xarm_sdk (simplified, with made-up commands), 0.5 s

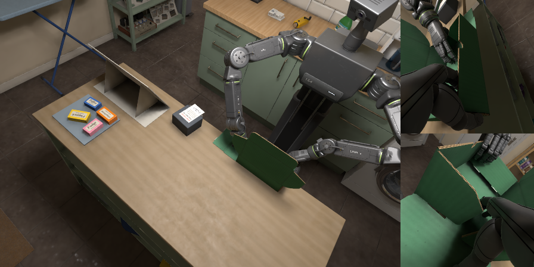R 470 -114 840, 5 1 -100, -1 100 1, 81, tips 13 -29 92, 17 107 93, 3 109 92, -11 103 94, -24 99 77. L 380 103 885, 14 11 -98, -44 90 4, 45, tips 13 -11 104, 18 -69 105, 3 -69 105, -11 -70 102, -24 -70 92. Base. Camera 1210 35 1918, -51 -30 -81, -63 77 12
right.set_servo_cartesian([469.8, -114.0, 839.8, 179.3, 2.7, -179.2])
right.set_gripper_position(850)
right.move_thumb(12.8, -28.7, 91.6)
right.move_index(17.4, 107.4, 92.5)
right.move_middle(2.8, 109.3, 92.2)
right.move_ring(-10.7, 103.2, 93.7)
right.move_little(-23.8, 98.8, 77.1)
left.set_servo_cartesian([379.8, 103.4, 884.9, 177.9, 9.8, -154.0])
left.set_gripper_position(471)
left.move_thumb(13.1, -11.5, 104.0)
left.move_index(17.9, -68.6, 105.0)
left.move_middle(3.3, -68.9, 104.5)
left.move_ring(-10.7, -69.9, 102.2)
left.move_little(-23.7, -69.6, 91.8)
base.move(0.0, 0.0, 0.0)

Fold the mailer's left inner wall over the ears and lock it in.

right.set_servo_cartesian([469.5, -115.3, 830.7, 178.8, 1.3, -179.3])
right.move_thumb(12.8, -27.8, 92.4)
right.move_index(17.6, 107.1, 92.8)
right.move_middle(3.1, 106.8, 94.1)
right.move_ring(-10.6, 102.2, 94.3)
right.move_little(-23.9, 99.7, 76.1)
left.set_servo_cartesian([391.7, 106.2, 880.9, 179.8, 9.6, -171.8])
left.set_gripper_position(534)
left.move_thumb(13.1, -7.5, 105.0)
left.move_index(17.9, -71.0, 105.0)
left.move_middle(3.3, -71.0, 105.5)
left.move_ring(-10.7, -71.9, 102.2)
left.move_little(-22.7, -72.6, 91.8)
